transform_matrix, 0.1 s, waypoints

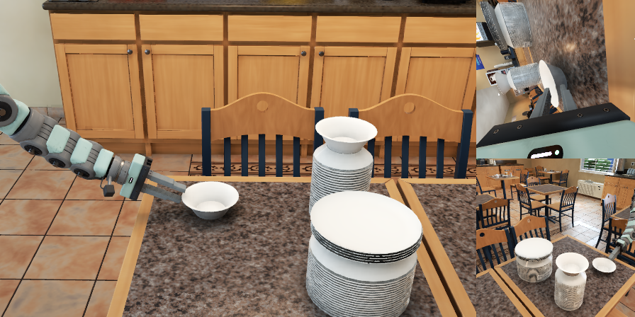R 515 24 799, 92 0 -40, -40 0 -92, 24. Base. Camera 677 -1238 1581, 0 88 -47, 100 1 1
matrix: 0.002 -0.398 0.918 0.515 -1.000 -0.005 -0.001 0.024 0.005 -0.918 -0.398 0.799; gripper: 0.024
base: 0.000 0.000 0.000

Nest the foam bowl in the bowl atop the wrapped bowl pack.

matrix: -0.009 -0.415 0.910 0.521 -1.000 0.001 -0.009 0.024 0.003 -0.910 -0.415 0.796
